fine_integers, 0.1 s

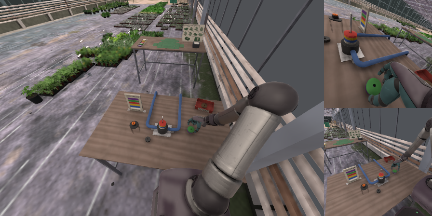R 474 -33 59, -15 23 -96, 81 58 1, 42, tips 15 8 125, 15 86 125, 6 43 75, -10 40 66, -21 39 59. Base. Camera 20 159 778, 66 5 -75, 8 -100 0
47438,-3337,5902,-13214,-25711,-1951,4208,1504,756,12454,1503,8578,12540,600,4349,7468,-1005,4008,6584,-2104,3923,5907,0,0,0

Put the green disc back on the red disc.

47434,-3326,5613,-13211,-25709,-1954,4234,1508,744,12452,1506,8620,12537,577,4347,7489,-971,4058,6559,-2068,3929,5919,-13,7,5
